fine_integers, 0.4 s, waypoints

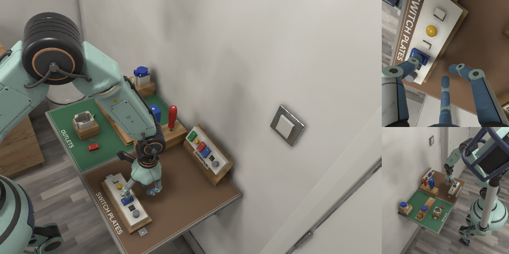R 402 -103 863, -5 -1 -100, 99 11 -5, 47, tips 0 -60 148, 15 9 147, -15 9 147. Base. Camera 164 -578 1776, 42 53 -74, 86 -49 14
40171,-10348,86344,-20745,-23186,650,4695,0,-5951,14841,1467,856,14657,-1542,914,14688,0,0,0

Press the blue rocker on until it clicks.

40127,-10308,85669,-20876,-23454,57,5084,0,-6635,14484,1541,925,14584,-1537,899,14692,-3,-4,-1
